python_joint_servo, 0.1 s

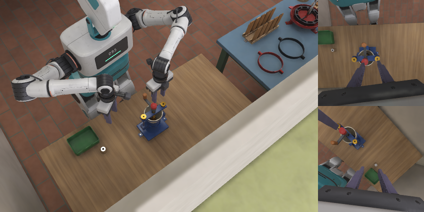R joints 147 43 -122 106 -50 91 25, 386 -214 356, 0 0 -100, 46 -89 0, 53. L joints 122 15 -103 86 -59 89 -114, 442 33 306, -1 0 -100, 2 100 0, 47. Torso joints 339. Base. Camera 942 -532 1546, -32 37 -87, 70 71 4
right.servo_j([2.564, 0.751, -2.129, 1.855, -0.873, 1.587, 0.429])
right.gripper.move(0.053)
left.servo_j([2.130, 0.258, -1.800, 1.493, -1.021, 1.556, -1.996])
left.gripper.move(0.047)
torso.move(0.339)
base.move(0.000, 0.000, 0.000)

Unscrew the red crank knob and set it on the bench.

right.servo_j([2.534, 0.816, -2.162, 1.861, -0.938, 1.581, 0.692])
right.gripper.move(0.047)
left.servo_j([2.087, 0.193, -1.810, 1.481, -1.048, 1.503, -1.991])
